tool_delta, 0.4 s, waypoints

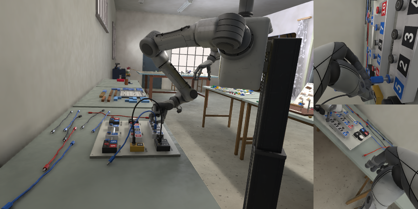R 360 98 1567, 0 100 0, -93 0 -37, 104, tips 9 -10 133, 25 112 135, 7 113 135, -11 113 131. L 11 304 1033, -22 63 -75, 98 13 -17, 0, tips 18 -43 122, 19 -58 123, 7 -48 67, -11 -47 60. Base. Camera 400, 1 20 98, 100 -5 0

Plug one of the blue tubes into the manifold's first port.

R500500500500499500500t500500500i500500500m500500500r500500500 L503501502500499500500t503476488i505522485m500501500r500500500 B500501500
